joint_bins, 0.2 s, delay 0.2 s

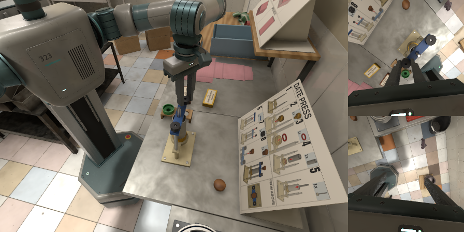R joints -13 132 30 105 -47 90 -149, 468 -392 1242, 0 0 -100, 0 -100 0, 128. L joints 100 37 -82 113 -77 100 -118, 528 158 1064, -1 0 -100, -28 -96 0, 31. Torso joints 679. Base. Camera 774 -206 1473, -42 51 -75, 80 61 -3

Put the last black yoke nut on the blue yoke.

128 128 128 128 128 128 128 255 128 129 128 130 129 128 130 45 128 128 128 128
